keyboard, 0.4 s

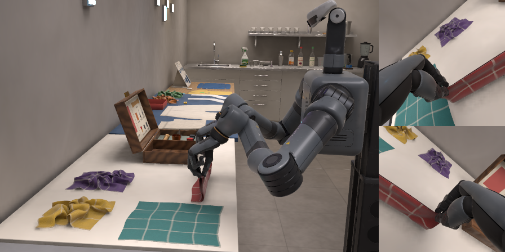R 70 466 1642, -2 100 -2, -100 -1 10, 0, tips 16 35 124, 24 50 125, 6 50 125, -14 43 56. L 43 467 1405, 1 100 1, 100 -1 -9, 0, tips 17 -36 124, 24 -51 125, 6 -50 123, -14 -43 56. Base. Camera 1415, 0 21 98, 100 -1 0

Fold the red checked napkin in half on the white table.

-
